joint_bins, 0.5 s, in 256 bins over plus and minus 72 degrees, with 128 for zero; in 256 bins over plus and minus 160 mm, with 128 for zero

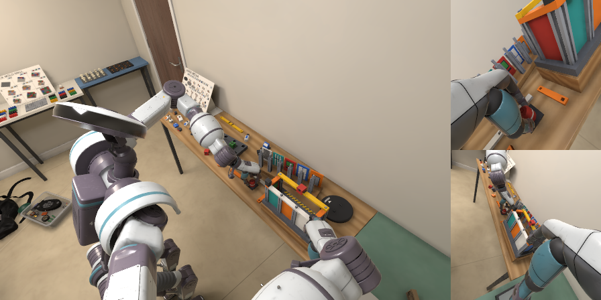R joints 72 122 -49 116 141 -57 -56, 431 -568 343, 0 0 -100, 71 70 0, 119, tips 21 -14 152, 30 130 154, 6 130 154. L joints 121 26 -117 119 38 -59 89, 628 -80 60, 4 0 -100, -90 43 -4, 14, tips 21 -33 153, 23 -80 155, 9 -55 85. Torso joints 441. Camera 105 -689 1065, 39 62 -68, 78 -61 -11

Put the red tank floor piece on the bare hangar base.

128 128 128 128 128 128 128 255 128 128 128 128 128 128 128 128 128 136 149 123 133 133 138 116 1 128 128 128 128 128 128 128 128 124 128
